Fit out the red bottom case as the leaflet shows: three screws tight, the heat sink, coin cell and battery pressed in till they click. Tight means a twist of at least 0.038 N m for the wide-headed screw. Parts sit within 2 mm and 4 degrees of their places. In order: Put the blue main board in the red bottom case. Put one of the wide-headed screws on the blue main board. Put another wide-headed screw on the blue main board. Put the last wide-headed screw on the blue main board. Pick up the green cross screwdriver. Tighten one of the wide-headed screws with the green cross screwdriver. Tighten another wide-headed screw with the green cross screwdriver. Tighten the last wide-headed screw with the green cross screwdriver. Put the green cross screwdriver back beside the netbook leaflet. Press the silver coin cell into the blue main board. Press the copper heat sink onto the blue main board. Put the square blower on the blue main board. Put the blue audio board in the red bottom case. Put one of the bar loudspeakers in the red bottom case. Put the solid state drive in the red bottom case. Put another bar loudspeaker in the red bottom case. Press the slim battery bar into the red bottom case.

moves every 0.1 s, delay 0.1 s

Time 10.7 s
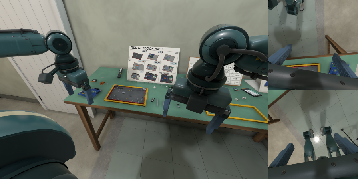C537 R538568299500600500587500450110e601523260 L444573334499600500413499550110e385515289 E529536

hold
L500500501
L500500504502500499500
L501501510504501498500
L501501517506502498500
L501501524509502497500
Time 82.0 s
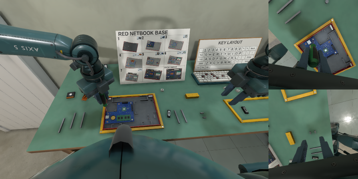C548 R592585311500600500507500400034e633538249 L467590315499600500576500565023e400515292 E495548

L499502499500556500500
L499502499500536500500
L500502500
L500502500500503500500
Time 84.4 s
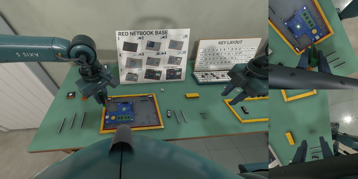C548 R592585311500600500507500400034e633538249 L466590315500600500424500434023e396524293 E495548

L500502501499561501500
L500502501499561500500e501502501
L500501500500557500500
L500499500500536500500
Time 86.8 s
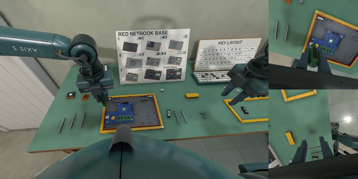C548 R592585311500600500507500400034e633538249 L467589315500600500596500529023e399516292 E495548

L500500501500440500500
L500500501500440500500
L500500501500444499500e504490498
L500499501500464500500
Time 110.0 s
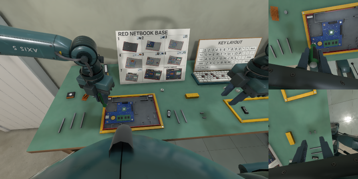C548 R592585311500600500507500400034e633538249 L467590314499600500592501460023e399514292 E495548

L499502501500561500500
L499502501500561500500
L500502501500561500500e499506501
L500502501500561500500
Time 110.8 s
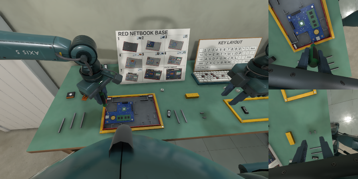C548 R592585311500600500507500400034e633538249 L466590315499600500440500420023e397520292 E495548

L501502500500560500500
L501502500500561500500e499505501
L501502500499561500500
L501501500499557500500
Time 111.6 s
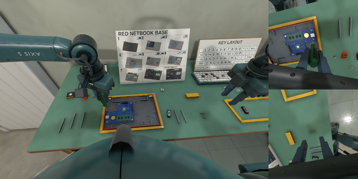C548 R592585311500600500507500400034e633538249 L467589315500600500405500532023e397524293 E495548

L499500500500442500500
L499500500500441499500
L499500500500440499500e500493498
L499500499500440500500
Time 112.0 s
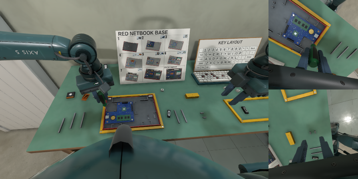C548 R592585311500600500507500400034e633538249 L466589315500600500413500450023e397522292 E495548

L500499499500440500500
L500500499500440500500e502493499
L499500499500440500500
L500500499500440500500
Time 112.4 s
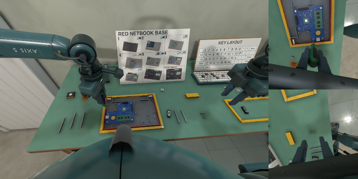C548 R592585311500600500507500400034e633538249 L466589315500600500485500401023e397518292 E495548

L500500499500440499500e502492498
L501500499500440500500
L501499499500440500500
L501499500500440500500
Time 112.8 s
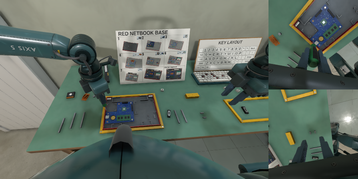C548 R592585311500600500507500400034e633538249 L466589314500600500568500426023e398515291 E495548

L500500500500440500500e504490499
L501500500500440500500
L501500500500440500500
L501500500500440500500e505489498
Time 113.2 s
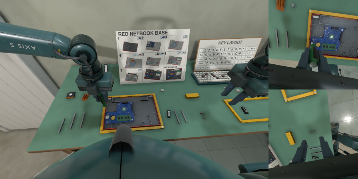C548 R592585311500600500507500400034e633538249 L467590314500600500600500507023e400512291 E495548

L501500500500440500500
L501499501500440500500
L501500501500440500500
L500500501500444500500
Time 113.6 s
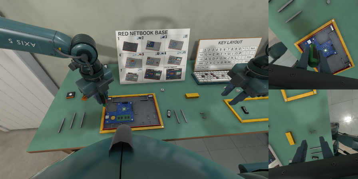C548 R592585311500600500507500400034e633538249 L467589315500600500557500582023e402507290 E495548

L500500500500464500500
hold
L500500500
L500500500500500500500
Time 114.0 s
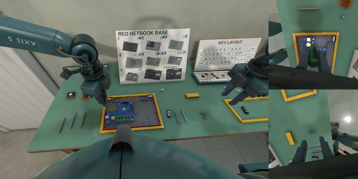C548 R592585311500600500507500400034e633538249 L467589315500600500517500598023e403505290 E495548

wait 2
L500503500
L500505500500504500500e502499501
L500504499500525500500
L500502499500547500500
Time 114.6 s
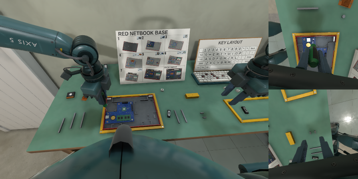C548 R592585311500600500507500400034e633538249 L467590315500600500519500598023e404505290 E495548

L499502499500558500500
L499502499500561500500
L499502500500561500500e495509501
L499502500500561500500
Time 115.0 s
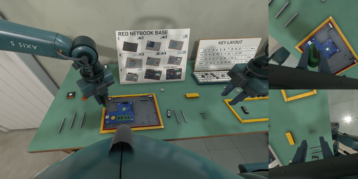C548 R592585311500600500507500400034e633538249 L467590314500600500583500556023e401509291 E495548

L499502500500561500500
L499502500500561500500
L499502501500561500500e495507500
L499502501500561500500
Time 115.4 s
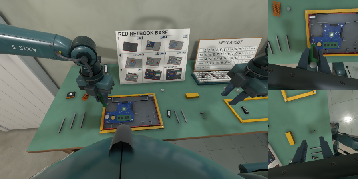C548 R592585311500600500507500400034e633538249 L467590314500600500595501470023e400513291 E495548

L499502501500560500500
L499502501500556500500
L499502500500536500500
L500502500500514500500
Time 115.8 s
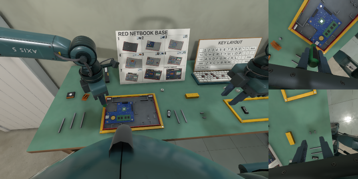C548 R592585311500600500507500400034e633538249 L466590315500600501539501408023e398516292 E495548

hold
hold
L499502500499521500500
L499502501499541500500e498503500
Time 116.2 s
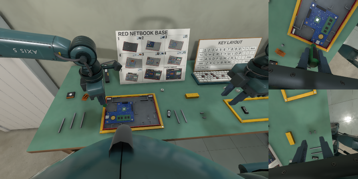C548 R592585311500600500507500400034e633538249 L466590315500600501528501404023e398517292 E495548

L500502501500548500500
L500502501500546500500
L500502500500530500500
hold
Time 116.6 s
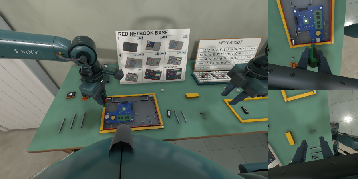C548 R592585311500600500507500400034e633538249 L466590315500600500465500406023e398519292 E495548

hold
L500502500500501500500
hold
L500501500
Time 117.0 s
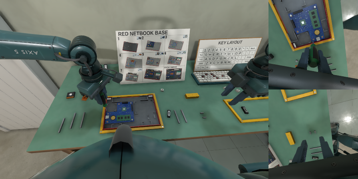C548 R592585311500600500507500400034e633538249 L466590315500600500456500410023e397519292 E495548

L502493500
L504484499500497500500
L507483498500483500500
L510489497500468500500e508486501
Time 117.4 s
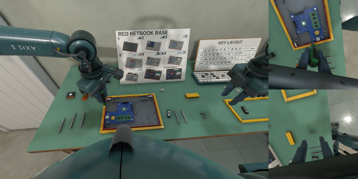C548 R592585311500600500507500400034e633538249 L468586315500600500461500408023e398518292 E495548

L512494497500458500500e513486503
L514497496500454500500e514488504
L515499496500453500500e515490505
L516499496500453500500e515489505
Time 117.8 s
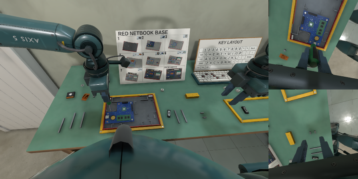C548 R592585311500600500507500400034e633538249 L473584313500600500522500402023e403512293 E495548

L516500495500453499500e515489504
L516500495500453499500
L516500495500453500500
L516500496500452500500
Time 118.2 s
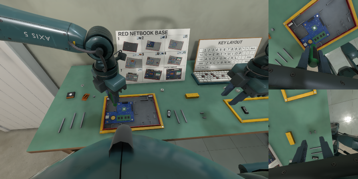C548 R592585311500600500507500400034e633538249 L480584311500600500580500440023e410508295 E495548

L516500496500452500500e519487502
L517500495500453500500e521486501
L516500495500453500500e521486499
L516500495500453499500e520486498
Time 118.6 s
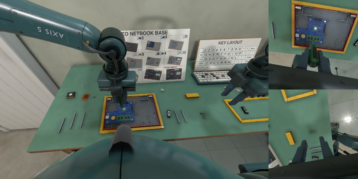C548 R592585311500600500507500400034e633538249 L487584309499600500600501506023e418502296 E495548

L516500496500453499500
L516500496500453500500
L514501496500456500500
L512502496500462500500
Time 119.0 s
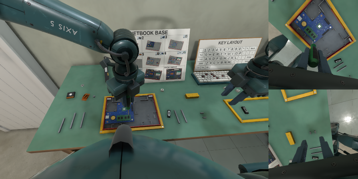C548 R592585311500600500507500400034e633538249 L494584307500600500572500569023e427497295 E495548

L508506497500475500500
L505509499500487500500
L502506500
L501502500
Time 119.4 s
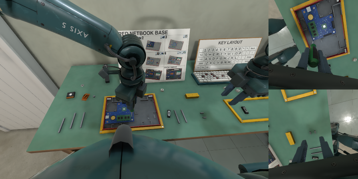C548 R592585311500600500507500400034e633538249 L497587306500600500546500589023e434494294 E495548

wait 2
L500501500
L499502501500499500500
L499504502
L500504501
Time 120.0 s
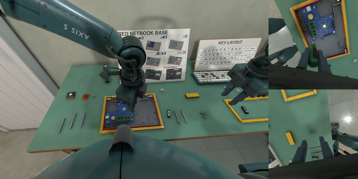C548 R592585311500600500507500400034e633538249 L497587306500600500546500589023e434494295 E495548

L500503500
L500503500
hold
L500502500
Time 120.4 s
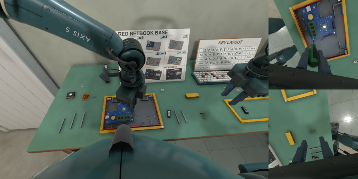C548 R592585311500600500507500400034e633538249 L497589307500600500546500589023e434495295 E495548

L500502500
L500502500
L500502500
L500500500
hold
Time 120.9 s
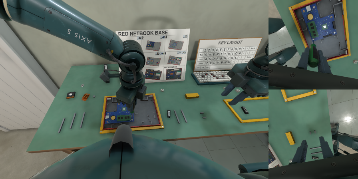C548 R592585311500600500507500400034e633538249 L497590307500600500546500589023e435496295 E495548

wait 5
L500501500500500499500
L500502501500504499500
L500502500500525500500
L500502500500547500500
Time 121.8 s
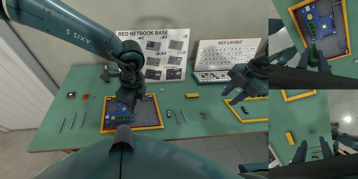C548 R592585311500600500507500400034e633538249 L497590307500600500551500586023e434496296 E495548

L500502500500558500500
L499502500500560499500
L499502500500561499500
L499502500500561499500
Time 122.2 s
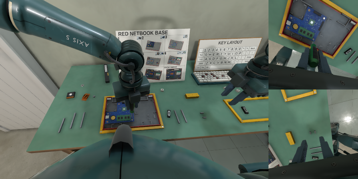C548 R592585311500600500507500400034e633538249 L496590307500600500598500519023e430502299 E495548

L499502500500561500500e492513505
L499502500501561500500
L499502500500560499500
L499502501500560500500
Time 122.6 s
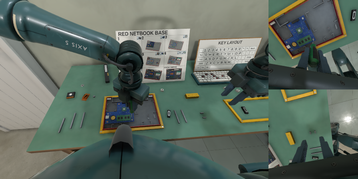C548 R592585311500600500507500400034e633538249 L496590307500600500576500435023e427508301 E495548

L499502501500561500500
L499502501500557500500e496511503
L499502501500536500500
hold
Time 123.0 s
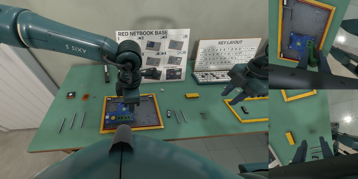C548 R592585311500600500507500400034e633538249 L496590307500600500503500400023e424514303 E495548

L500502500500503500500
hold
hold
L500502500500525500500
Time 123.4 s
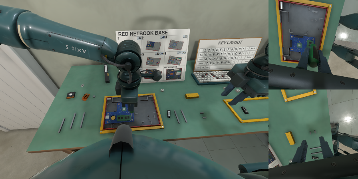C548 R592585311500600500507500400034e633538249 L496590307501600500498500400023e424515303 E495548

L500502501501550500500
L500501501500559500500
L500501501500560500500e499508502
L501502501501561500500
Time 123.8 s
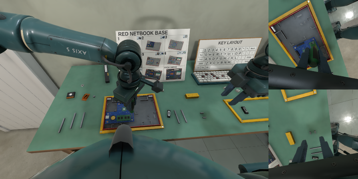C548 R592585311500600500507500400034e633538249 L496590307501600500435500424023e423518304 E495548

L501501501501560500500
L501501501501560500500
L501501501500560500500
L501501500501560500500e500506501
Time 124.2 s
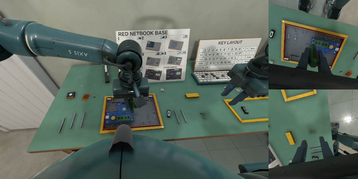C548 R592585311500600500507500400034e633538249 L496590308500600500400500504023e423522305 E495548

L501501500501556500500
L501499500501536500500
L500497500500509500500
L500497500500477500500
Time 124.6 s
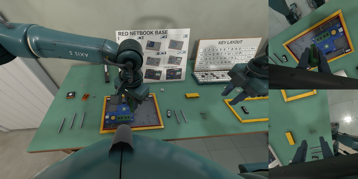C549 R592585311500600500507500400034e633538249 L497589308500600500423500563023e423524305 E495548

L499498500500452500500
L499499500499442500500e500490498
L499500500499441499500
L499500500500440500500
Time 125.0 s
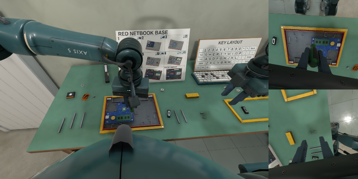C548 R592585311500600500507500400034e633538249 L496589308500600500400500500023e423521305 E495548

L499500500500440500500
L499500499500440500500e501488497
L499500499499440500500
L500499499499440500500
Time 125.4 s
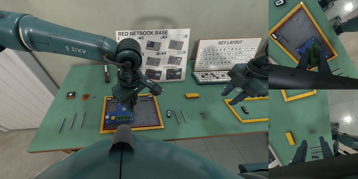C549 R592585311500600500507500400034e633538249 L496589307500600500438500422023e423517304 E495548

L500500499500440500500
L500500499500440500500e504486496
L500500499500440500500
L501499499500440500500
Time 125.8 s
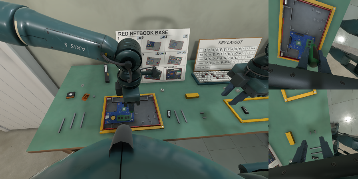C548 R592585311500600500507500400034e633538249 L496589307500600500522500402023e424513302 E495548

L501500499500440500500
L501500499500440500500e506487496
L501500499500440499500
L501500500500440500500e508483494
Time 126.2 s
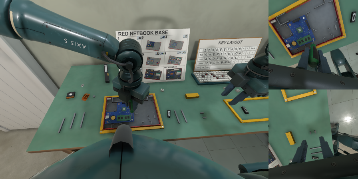C548 R592585311500600500507500400034e633538249 L496589307500600500590500456023e427507301 E495548

L501500500499440500500
L501500500499440500500
L501500501500440500500
L501499501500440500500e512481490
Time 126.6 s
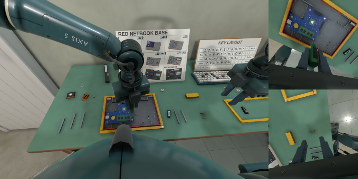C548 R592585311500600500507500400034e633538249 L497589307500600500590500543023e430501298 E495548

L501499501500444500500
L500500501500464500500
L500500500
hold
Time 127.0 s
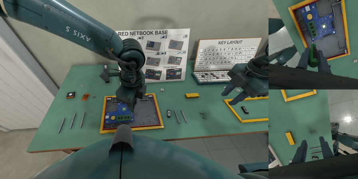C548 R592585311500600500507500400034e633538249 L497589307500600500545500589023e435494295 E495548

hold
L500503500
L500505500500504500500
L500504499500525500500
L499502499500548500500
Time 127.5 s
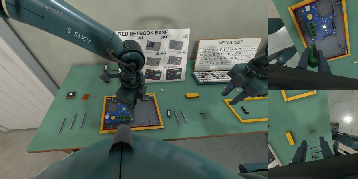C548 R592585311500600500507500400034e633538249 L497590307500600500547500588023e435495295 E495548

L499502499500558500500
L499502500500560500500
L499502500500561500500
L498502500500561500500
